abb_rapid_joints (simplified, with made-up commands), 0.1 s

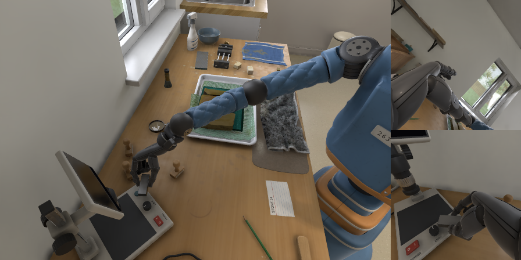R joints 65 35 -38 51 41 -49 69, 778 -414 70, 39 45 -80, 65 -75 -10, 10, tips 17 28 124, 25 64 125, 6 45 63, -14 42 56. L joints 28 80 -22 130 12 29 154, 403 174 386, -30 -95 9, -92 26 -28, 96, tips 17 13 122, 29 -106 123, 6 -107 125, -18 -107 121. Torso joints 270. Camera 878 -19 705, -42 -55 -72, -81 58 2
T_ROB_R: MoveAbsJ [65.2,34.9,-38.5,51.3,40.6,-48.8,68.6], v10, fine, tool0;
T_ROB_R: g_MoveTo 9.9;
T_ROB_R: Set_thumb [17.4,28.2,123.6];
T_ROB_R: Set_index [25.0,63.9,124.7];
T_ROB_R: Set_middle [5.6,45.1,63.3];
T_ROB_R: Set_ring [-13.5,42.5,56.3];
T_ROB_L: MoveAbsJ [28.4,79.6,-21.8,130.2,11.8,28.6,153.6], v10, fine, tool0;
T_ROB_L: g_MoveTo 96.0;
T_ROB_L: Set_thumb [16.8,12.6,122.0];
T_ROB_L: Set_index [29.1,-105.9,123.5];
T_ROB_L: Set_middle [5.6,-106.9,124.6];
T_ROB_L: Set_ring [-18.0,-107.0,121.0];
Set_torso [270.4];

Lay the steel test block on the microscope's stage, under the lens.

T_ROB_R: MoveAbsJ [65.7,33.6,-38.7,50.2,40.0,-48.6,68.6], v80, fine, tool0;
T_ROB_R: g_MoveTo 0.0;
T_ROB_R: Set_thumb [21.7,46.8,118.4];
T_ROB_R: Set_index [23.1,46.3,117.9];
T_ROB_R: Set_middle [5.6,44.9,63.7];
T_ROB_R: Set_ring [-13.4,42.5,56.2];
